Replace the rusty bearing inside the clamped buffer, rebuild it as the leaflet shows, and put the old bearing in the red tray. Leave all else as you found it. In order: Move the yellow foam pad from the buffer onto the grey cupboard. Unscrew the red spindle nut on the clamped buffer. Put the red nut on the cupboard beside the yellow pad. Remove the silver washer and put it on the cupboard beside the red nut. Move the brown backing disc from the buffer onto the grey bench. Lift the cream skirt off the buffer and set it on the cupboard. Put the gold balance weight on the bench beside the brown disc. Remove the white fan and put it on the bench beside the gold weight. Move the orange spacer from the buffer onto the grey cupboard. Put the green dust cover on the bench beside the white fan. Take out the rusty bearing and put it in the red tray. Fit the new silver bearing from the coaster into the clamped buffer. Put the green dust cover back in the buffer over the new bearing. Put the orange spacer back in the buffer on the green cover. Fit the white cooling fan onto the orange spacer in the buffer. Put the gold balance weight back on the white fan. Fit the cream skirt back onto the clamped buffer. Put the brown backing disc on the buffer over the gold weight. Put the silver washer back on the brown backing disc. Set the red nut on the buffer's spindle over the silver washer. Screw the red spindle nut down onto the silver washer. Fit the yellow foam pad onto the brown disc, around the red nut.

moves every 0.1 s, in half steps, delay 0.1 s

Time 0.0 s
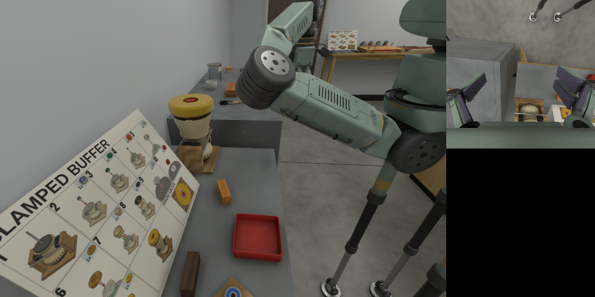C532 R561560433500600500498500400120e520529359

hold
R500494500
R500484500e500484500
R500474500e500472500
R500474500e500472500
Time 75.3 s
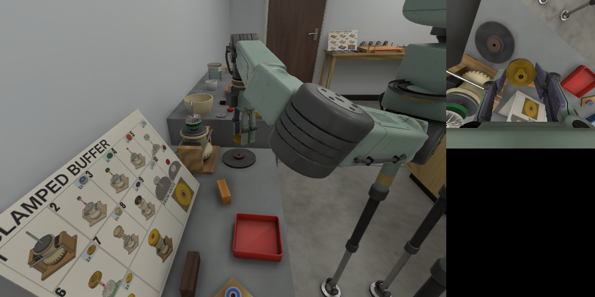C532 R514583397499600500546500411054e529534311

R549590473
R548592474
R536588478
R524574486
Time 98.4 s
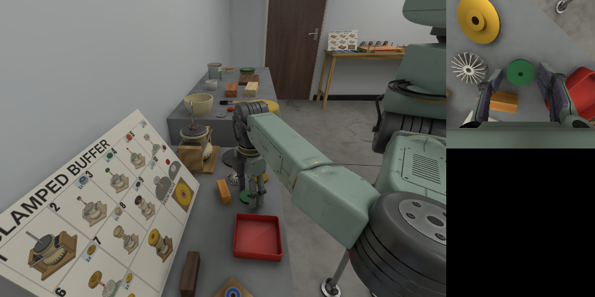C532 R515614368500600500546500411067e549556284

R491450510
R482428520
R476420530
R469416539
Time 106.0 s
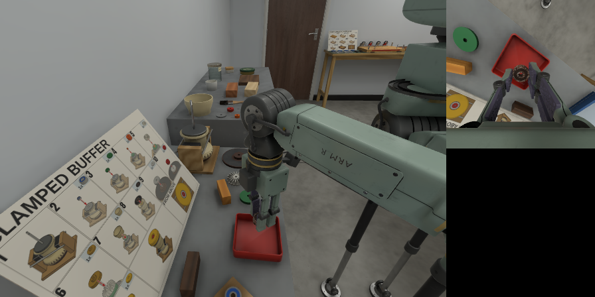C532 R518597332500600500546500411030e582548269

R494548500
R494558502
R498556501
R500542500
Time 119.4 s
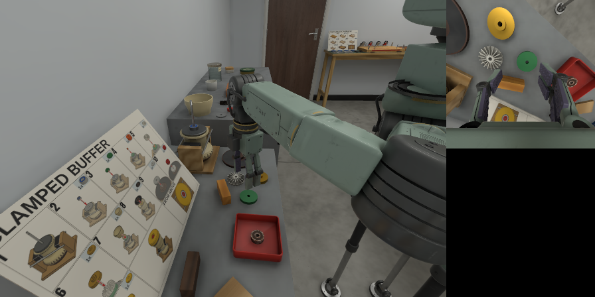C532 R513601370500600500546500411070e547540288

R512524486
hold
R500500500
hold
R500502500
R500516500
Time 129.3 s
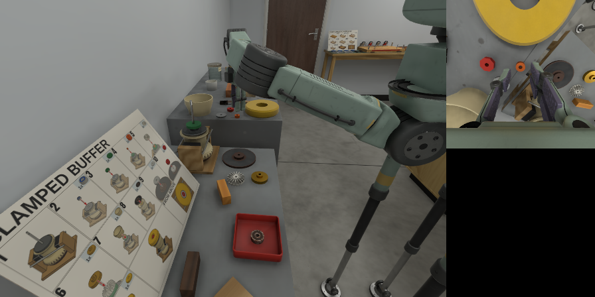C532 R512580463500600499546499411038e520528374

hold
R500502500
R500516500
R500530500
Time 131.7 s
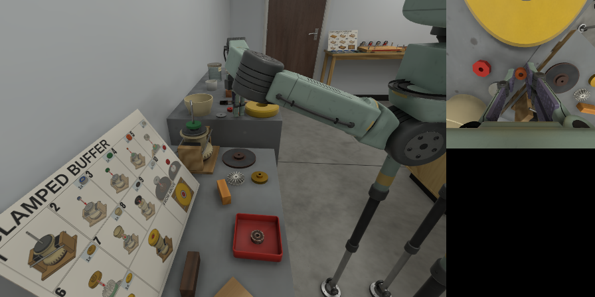C532 R511586463500600499546499411020e518531374

R462418462
R452418453
R447422446
R444426443
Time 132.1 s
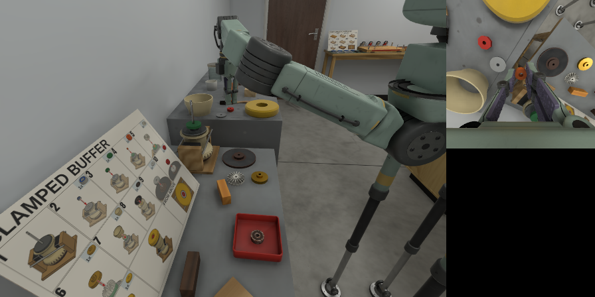C532 R502568454500600500546500411020e520525368

R440428440
R440436438
R436444436
R432456431
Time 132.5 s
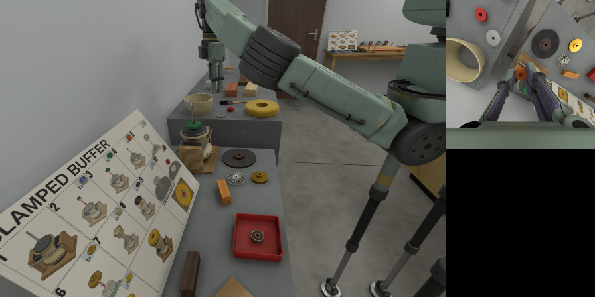C532 R489553441501600500546499411020e522520362

R428474426
R429496428
R443516441
R463528463
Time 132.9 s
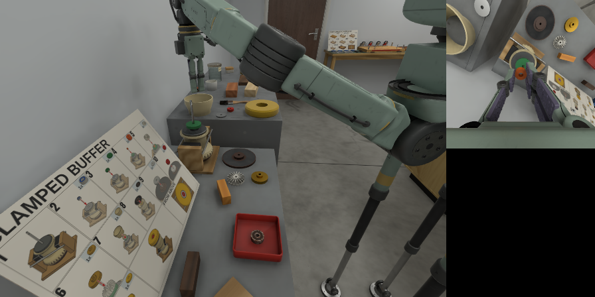C532 R474549425501600500546499411020e522519356

R482524482
R494512496
R501504502
hold
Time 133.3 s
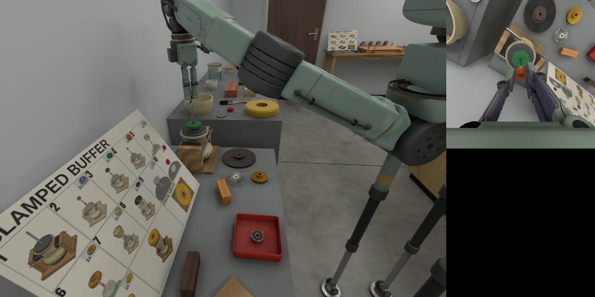C532 R471553422500600499546499411020e521521353

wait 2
R500502500
R499506498
R499510498
R499512498
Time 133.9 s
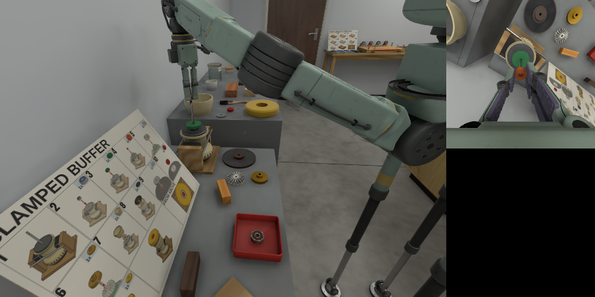C532 R471554422500600499546499411020e521522353

R500512500
hold
hold
hold
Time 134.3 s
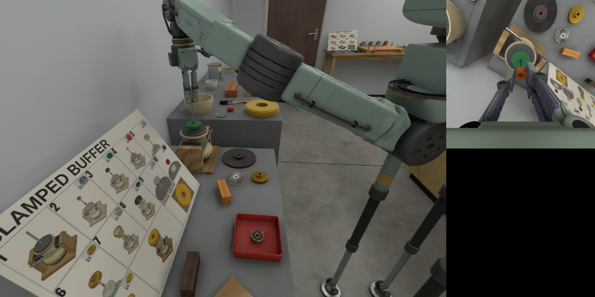C532 R471556422500600499546499411020e520522352

R502522499
R500546500
R499562498e493520479
R500564500
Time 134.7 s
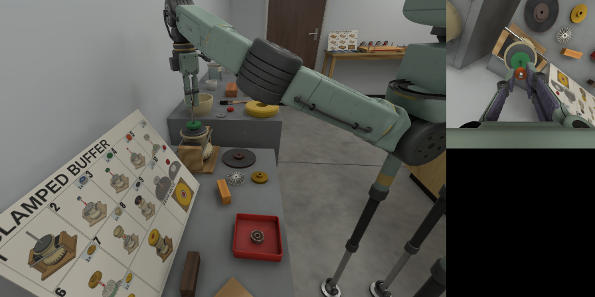C532 R471561422500600499546499411020e520525350

R500558500
R499546498
R500532500
R500518500500500500515
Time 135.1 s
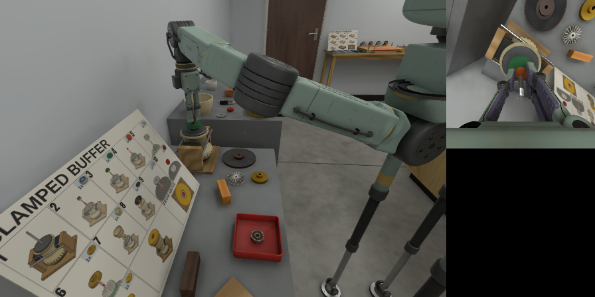C532 R471573422500600499546499411020e518529347

R500508500
hold
hold
hold
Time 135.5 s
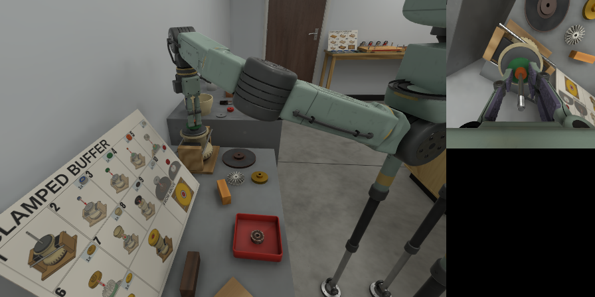C532 R471576422500600499546499411033e518530346

hold
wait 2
R500476500
R500450500
R502432499
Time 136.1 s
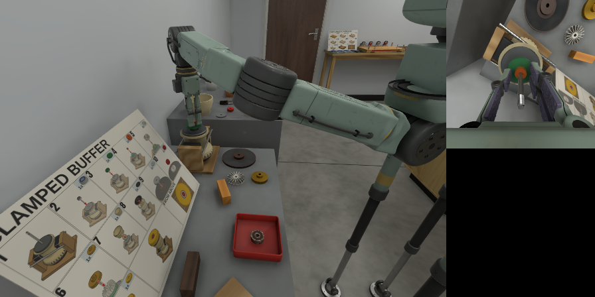C532 R471574421500600499546499411035e518530347

R500426500
R499428503
R503432501500500500539
R511444491
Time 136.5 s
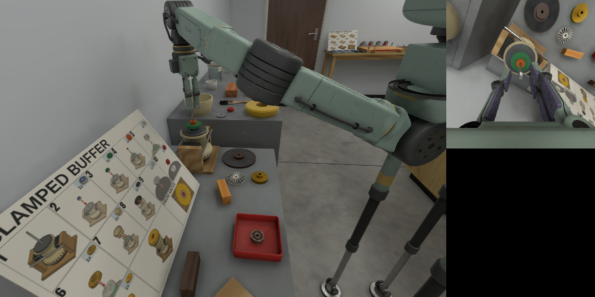C532 R471559422500600499546499411035e520523351

R521460478
R536478466
R550496458
R554520452500500500500
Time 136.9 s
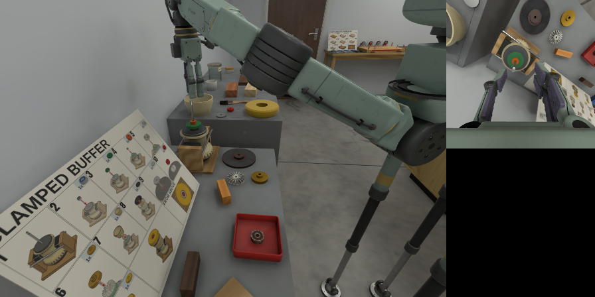C532 R475549417500600500546500411057e523518347

R554544452
R548564454
R546576459
R543582463e512526436
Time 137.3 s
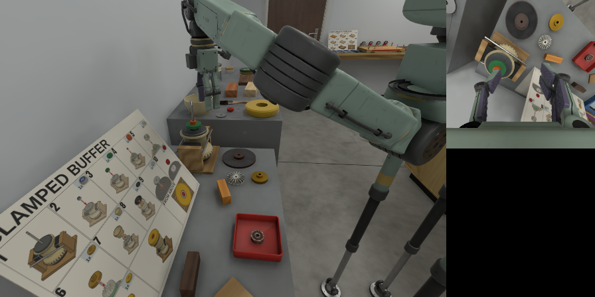C532 R487558407499600500546500411074e526520329

R539582464
R537584465
R534584468
R533586471
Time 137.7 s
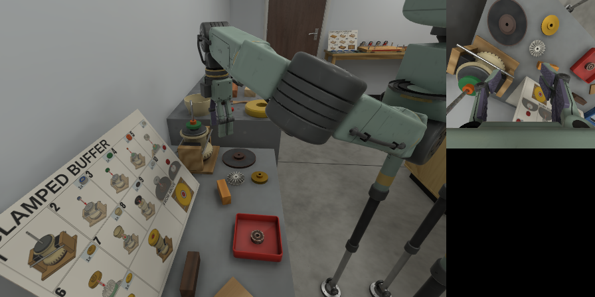C532 R496576399499600500546500411074e529527316

R535588470
R533584471
R530578472
R521562478
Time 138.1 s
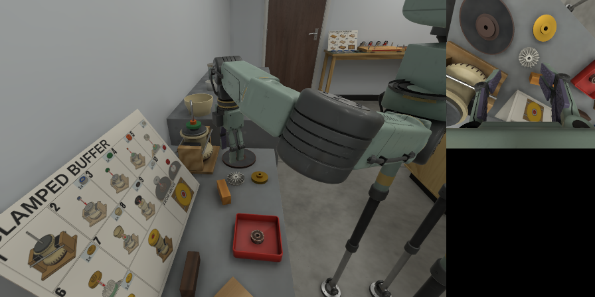C532 R503595393500600500546500411074e531535307

R517546484
R510526492
hold
hold
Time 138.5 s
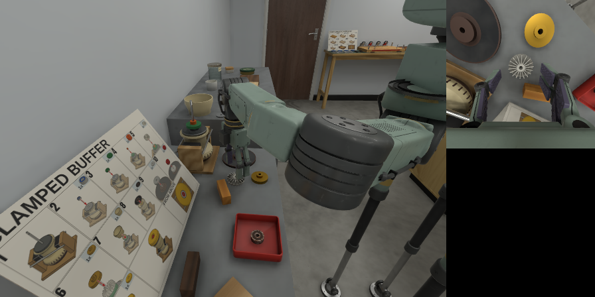C532 R507605389500600500546500411074e533540303

hold
R500514500
R500530500
R500534500
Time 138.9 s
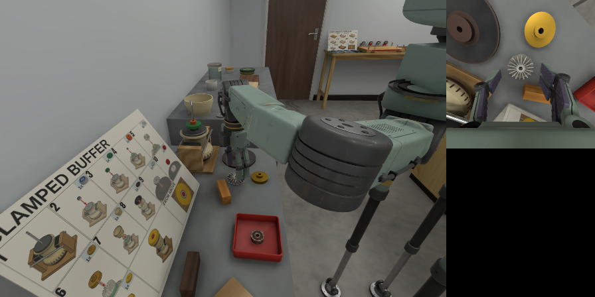C532 R507607389500600500546500411074e532540303

R500530500
R502524499
R500518500
R500508500
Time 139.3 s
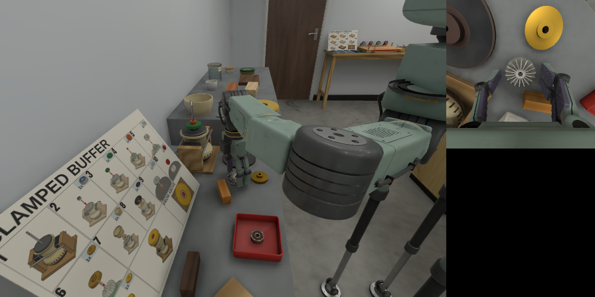C532 R507614389500600499546499411074e532543303

hold
R500500500500500500460
R500500500500500500460
R500500500500500500460
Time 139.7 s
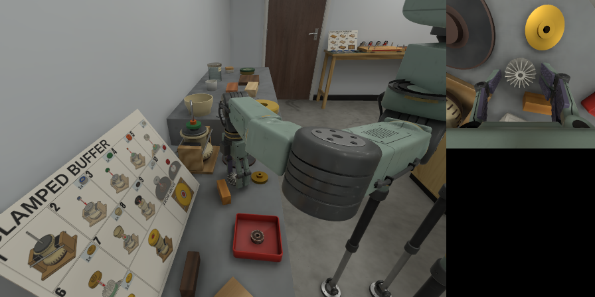C532 R507614389500600500546500411072e531544303

R500500500500500500460
R500500500500500500460
R500500500500500500490
R500500500500500500490
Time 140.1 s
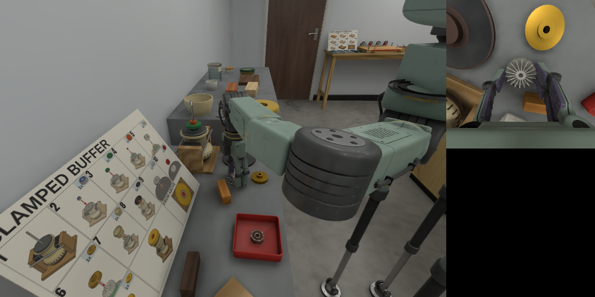C532 R507614389500600500546500411056e531544303

R500500500500500500490
hold
hold
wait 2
R500490500
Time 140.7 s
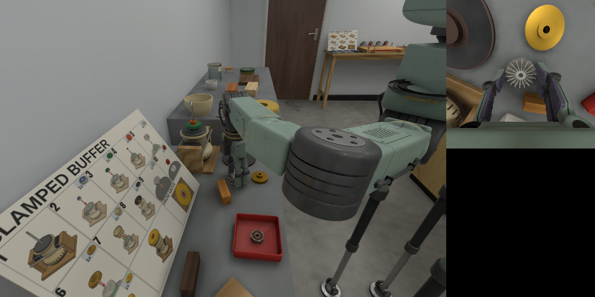C532 R507614389500600500546500411055e531544303

R498476501
R492450506
R486426512
R480414519
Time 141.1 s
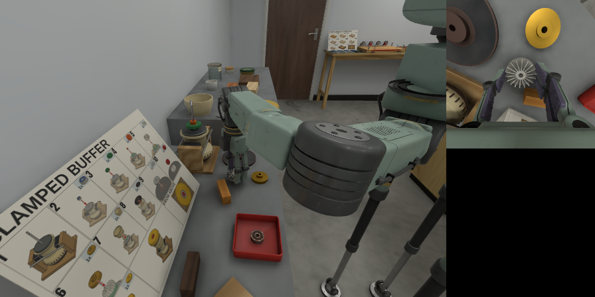C532 R506608390500600500546500411055e532541303

R473412524
R470410528
R469408530
R467410531
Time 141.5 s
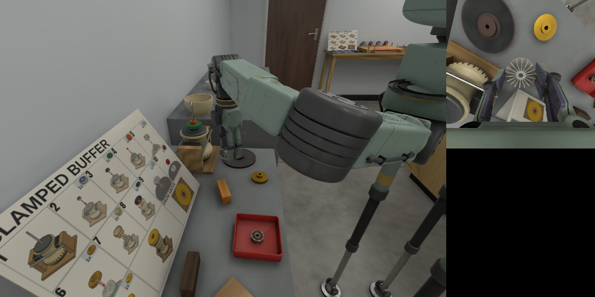C532 R501589395500600500546500411055e530533310

R466414532
R464414532
R463414535
R459416537
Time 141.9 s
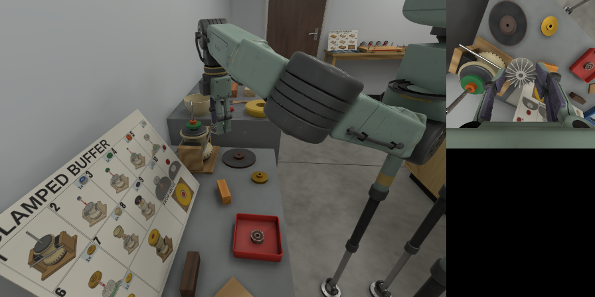C532 R493570401501600500546499411055e528525320

R458424539
R449430545
R446444548
R444470552
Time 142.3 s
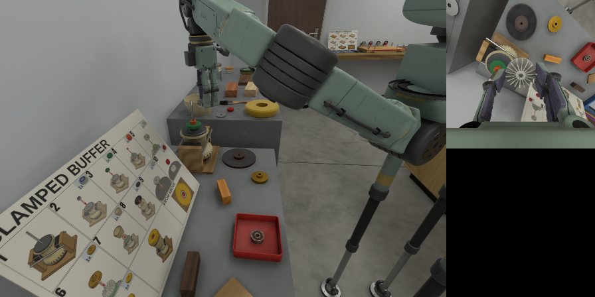C532 R484552410501600500546499411055e525519335

R445498549
R455520538
R470530526
R484524513
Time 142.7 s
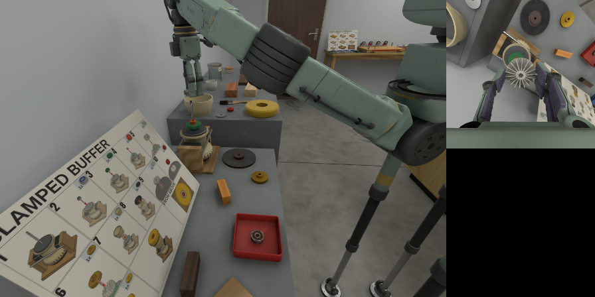C532 R473550420501600499546499411056e522519352

R493514503
hold
hold
hold
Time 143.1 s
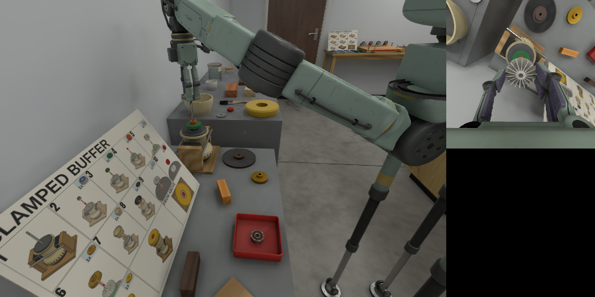C532 R471553422500600500546500411055e521521353

R502504499
R502508499
R502510499
R500510500
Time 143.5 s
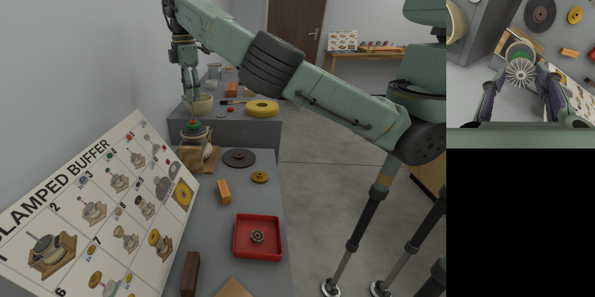C532 R471554422500600500546500411055e521521352

R500510500
R500508500
hold
hold
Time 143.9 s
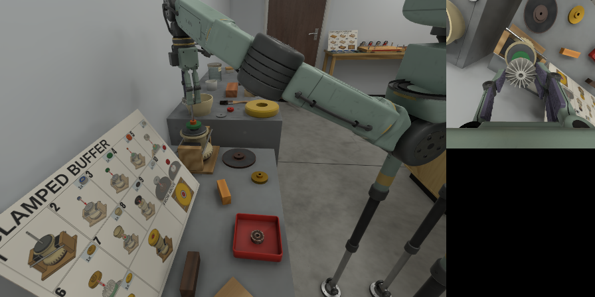C532 R471556422500600500546500411055e521522352

R500518500
R500540500
R499556498
R500558500
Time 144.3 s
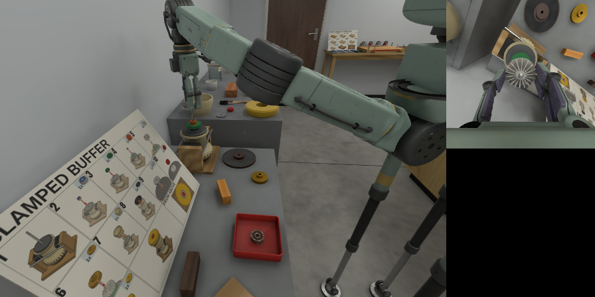C532 R471562422500600499546499411056e520524350

R500548500
R500536500
R500526500
R500516500500500500515
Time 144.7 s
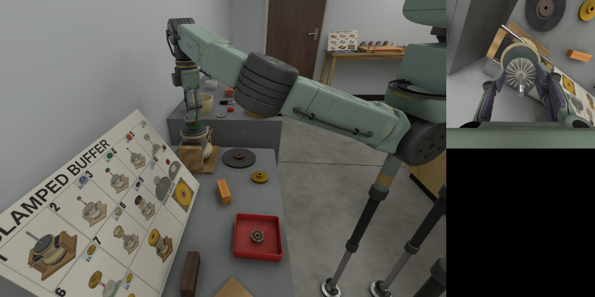C532 R471571422500600500546500411055e518529347

R500508500
hold
hold
hold
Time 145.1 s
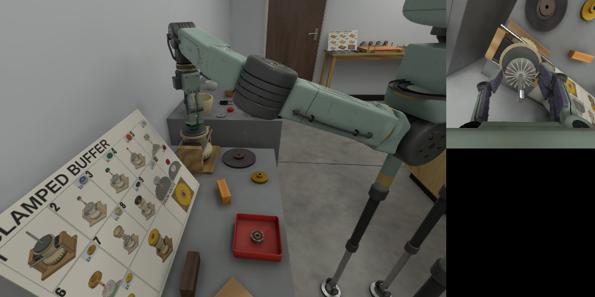C532 R471573422500600499546500411071e518530347

hold
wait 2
R500478500
R500456500
R500444500
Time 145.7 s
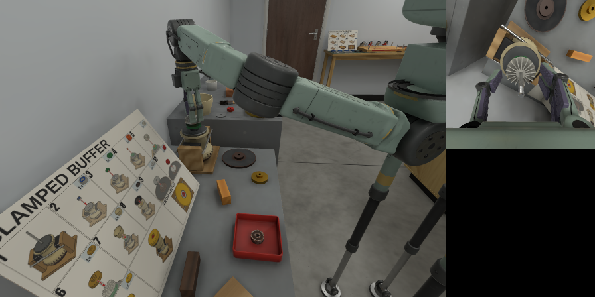C532 R471570422500600500546500411071e518529347

R501440502
R500438500
R504442498
R516450491
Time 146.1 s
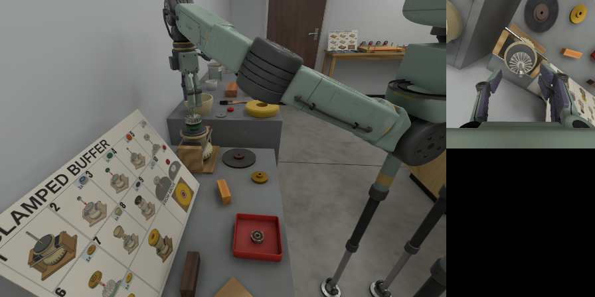C532 R471557422500600500546500411071e520523351

R534464482
R554478469e521474446
R573494457
R580516454
